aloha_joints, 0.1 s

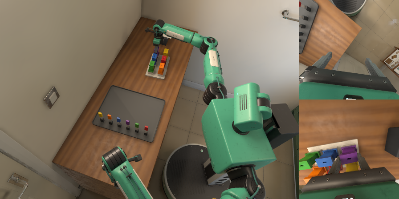R joints 93 104 -91 74 -91 93 -10, 308 -844 931, -1 1 -100, -34 -94 -1, 51. L joints 109 29 -92 87 106 -98 59, 618 117 1091, 0 0 -100, 0 100 0, 110. Torso joints 572. Base. Camera 558 349 2052, -11 -54 -84, -99 11 6
[1.896, 0.498, -1.607, 1.521, 1.851, -1.704, 1.037, 1.00, 1.624, 1.807, -1.581, 1.288, -1.591, 1.620, -0.171, 0.47, 0.572, 0.000, 0.000, 0.000]

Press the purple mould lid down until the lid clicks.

[1.899, 0.501, -1.605, 1.524, 1.853, -1.706, 1.037, 1.00, 1.656, 1.810, -1.532, 1.301, -1.629, 1.688, -0.165, 0.38, 0.571, 0.000, 0.000, 0.000]
